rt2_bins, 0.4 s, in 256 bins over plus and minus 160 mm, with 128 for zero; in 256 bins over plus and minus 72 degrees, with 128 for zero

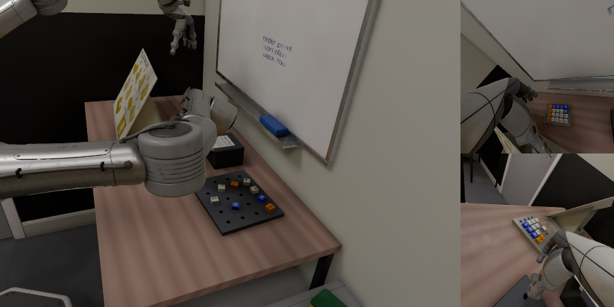R 652 -121 826, 3 -5 -100, -21 98 -5, 12, tips 16 31 122, 18 72 124, 7 47 80, -10 43 71. L 799 161 1114, 0 0 -100, -87 -49 0, 104, tips 9 10 133, 25 -112 135, 6 -113 135, -11 -113 131. Base. Camera 214 -817 1379, 56 65 -51, 79 -61 8

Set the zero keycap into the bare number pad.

0 168 75 124 132 127 65 224 128 128 128 128 128 128 128 128 128 128 128 128 128 127 128 128 128 128 0 128 128 128 128 128 128 128 128 128 128 128 128 128 128 128
